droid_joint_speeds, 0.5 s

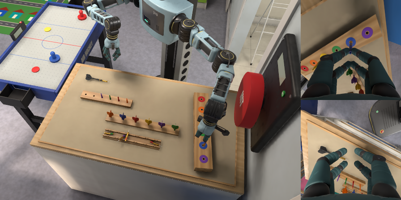R joints 75 30 -75 121 -109 102 113, 392 -49 121, 19 0 -98, -88 44 -17, 16, tips 19 -16 131, 19 16 131, -19 16 131, -19 -16 131. L joints 89 89 -80 62 86 -99 168, 358 671 151, -1 -1 -100, 97 26 -2, 0, tips 18 7 132, 19 -9 132, -19 -5 130, -19 5 130. Torso joints 642. Base. Camera 870 920 1142, -37 -46 -81, -78 63 0

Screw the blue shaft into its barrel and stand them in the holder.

[0.00, 0.00, 0.00, 0.00, 0.00, 0.00, 0.00, 0.85, 0.000, 0.000, 0.000, 0.000, 0.000, 0.000, 0.000, 0.000, 0.000, 0.000, 0.000, 0.000, -0.01, 0.01, 0.00, 0.05, 0.00, 0.00, 0.03, 1.00, 0.000, 0.000, 0.000, 0.000, 0.000, 0.000, 0.000, 0.000, 0.000, 0.000, 0.000, 0.000, 0.000, 0.000, 0.000, 0.000]
